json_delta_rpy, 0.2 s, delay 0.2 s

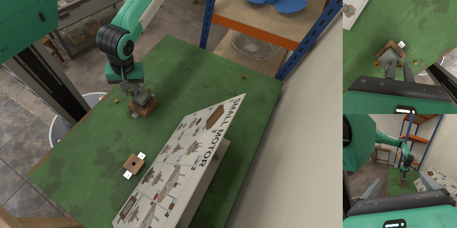R 323 -310 329, 14 99 -7, 90 -10 42, 110. L 465 72 101, -1 -1 -100, -81 -58 1, 20. Base. Camera 795 -177 617, -27 42 -87, 84 54 0

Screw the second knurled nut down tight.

{"left": {"position": {"x": -0.6, "y": -0.1, "z": -0.9}, "rotation": {"roll": 0.6, "pitch": 0.1, "yaw": 25.9}}}
